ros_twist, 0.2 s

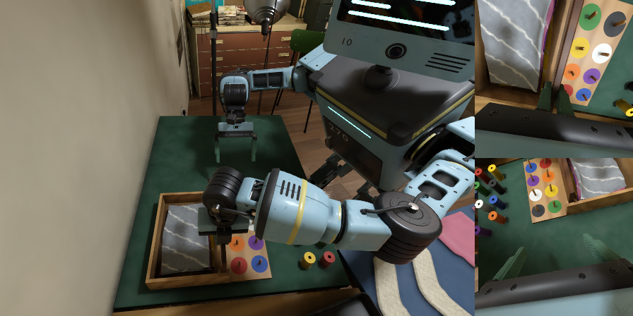R 491 -128 101, 20 53 -83, 93 -36 0, 110. L 646 107 85, 0 -1 -100, -93 36 -1, 12. Base. Camera 760 344 643, -36 -61 -70, -89 45 6

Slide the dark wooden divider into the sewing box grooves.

right_twist: {linear: {x: 0.000, y: 0.000, z: 0.000}, angular: {x: 0.00, y: 0.00, z: 0.00}}
right_gripper: {position: 0.110}
left_twist: {linear: {x: 0.001, y: 0.002, z: -0.009}, angular: {x: -0.04, y: 0.04, z: 0.01}}
left_gripper: {position: 0.001}
cmd_vel: {linear: {x: 0.000, y: 0.000}, angular: {z: 0.00}}
